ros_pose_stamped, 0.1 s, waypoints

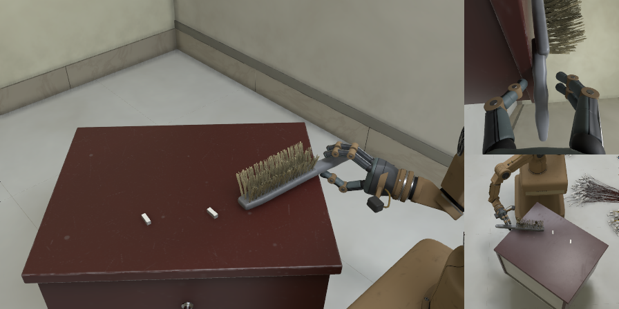R 421 -184 11, 90 42 6, -5 -2 100, 42, tips 0 -29 122, 10 27 123, -10 28 123. Camera 0 439 609, 59 -52 -62, -67 -75 -1
pose: {position: {x: 0.4210, y: -0.1845, z: 0.0114}, orientation: {x: 0.367, y: 0.580, z: 0.613, w: 0.391}}
gripper: {position: 0.0417}
thumb: {thumb_x: 0.0000, thumb_y: -0.0285, thumb_z: 0.1222}
index: {index_x: 0.0097, index_y: 0.0274, index_z: 0.1234}
middle: {middle_x: -0.0097, middle_y: 0.0277, middle_z: 0.1228}

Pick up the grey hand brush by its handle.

pose: {position: {x: 0.4213, y: -0.1843, z: 0.0118}, orientation: {x: 0.370, y: 0.582, z: 0.609, w: 0.392}}
thumb: {thumb_x: 0.0000, thumb_y: -0.0287, thumb_z: 0.1222}
index: {index_x: 0.0097, index_y: 0.0272, index_z: 0.1234}
middle: {middle_x: -0.0097, middle_y: 0.0278, middle_z: 0.1228}
